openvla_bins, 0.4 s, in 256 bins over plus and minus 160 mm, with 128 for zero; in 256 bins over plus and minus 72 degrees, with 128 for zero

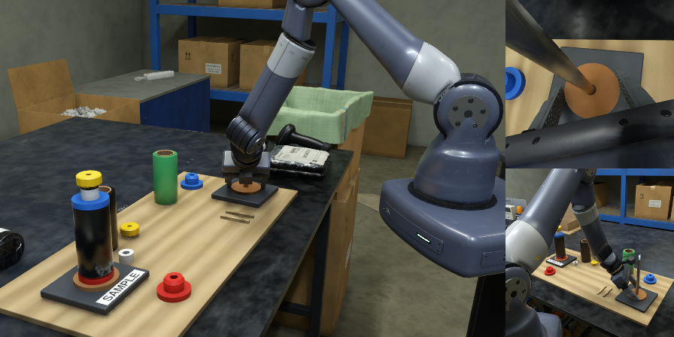R -17 38 1285, -2 50 87, 100 3 0, 75. Base. Camera 509, 3 -94 -33

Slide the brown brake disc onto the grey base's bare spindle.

128 128 128 128 128 128 213 128 128 128
